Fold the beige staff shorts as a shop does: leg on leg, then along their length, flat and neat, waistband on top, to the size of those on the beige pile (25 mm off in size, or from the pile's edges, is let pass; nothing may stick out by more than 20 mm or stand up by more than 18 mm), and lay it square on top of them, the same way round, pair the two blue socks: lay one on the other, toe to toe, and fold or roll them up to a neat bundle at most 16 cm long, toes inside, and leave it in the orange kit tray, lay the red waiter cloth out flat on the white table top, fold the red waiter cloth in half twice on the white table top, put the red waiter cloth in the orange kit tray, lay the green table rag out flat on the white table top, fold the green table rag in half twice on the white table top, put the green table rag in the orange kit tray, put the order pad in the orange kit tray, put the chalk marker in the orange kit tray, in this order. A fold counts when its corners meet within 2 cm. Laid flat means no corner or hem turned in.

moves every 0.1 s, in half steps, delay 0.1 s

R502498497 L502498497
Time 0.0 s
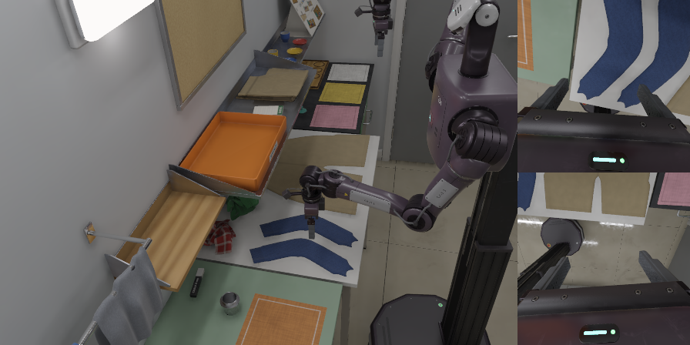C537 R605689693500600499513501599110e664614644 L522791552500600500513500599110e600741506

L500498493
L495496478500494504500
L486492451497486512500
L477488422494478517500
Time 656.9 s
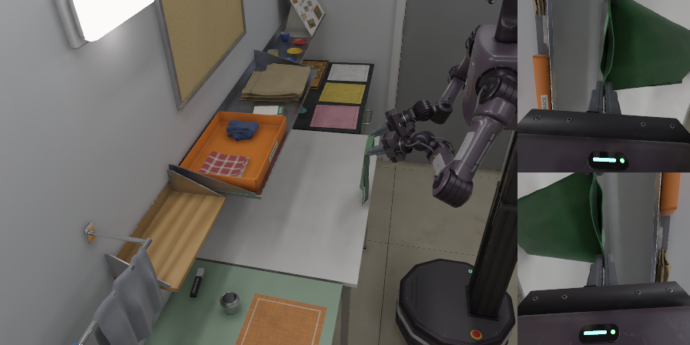C537 R592759645411546505455412513003e699731703 L583759616424546545545588486003e622723510

hold
hold
hold
hold
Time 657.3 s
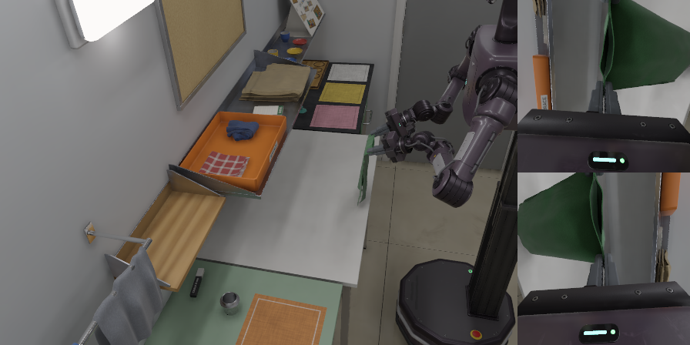C537 R592759645411546505455412513003e699731703 L583759616424546545545588486003e622723510

hold
hold
hold
hold
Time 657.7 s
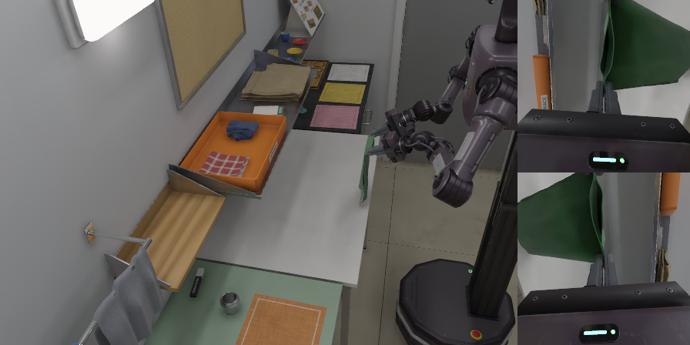C537 R592759645411546505455412513003e699731703 L583759616424546545545588486003e622723510

hold
R507500500 L506496499
R511500497499502502500 L509496496
R517500496 L515498495499500502500
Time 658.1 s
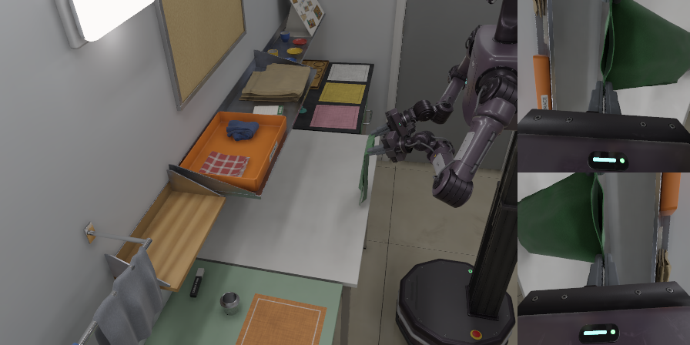C537 R593759645411546506455412513003e700731703 L584759616424546545545588486003e622723510

R523500493501500503500 L523500493500500504500
R527502491502500504500 L526502492
R529504492502500504500 L529502492501500503500
R529504492501500503500 L529504492502500504500
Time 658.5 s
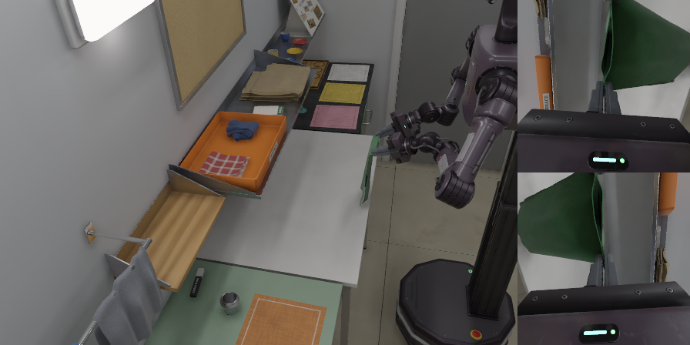C537 R597759644410544506457411513003e702731702 L588759615423544545543589486003e624724510

R529508492501500503500 L529508492e524514499
R526512492501500503500 L528512494501500503500e535518496
R526516492501500503500 L526516492e538518495
R520520494 L518520494501500503500e531512496
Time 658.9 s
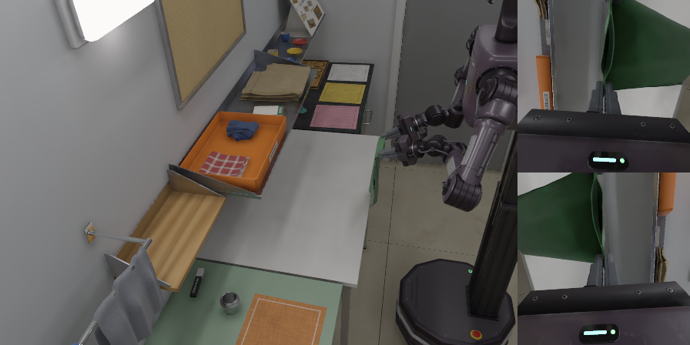C537 R603761642409542506459410513003e705731701 L594761613422542546541590487003e629727510

R511522497 L512520496e521508497
R506524499 L507522497e512504500
R504526498 L504526498
R504524498 L503526499
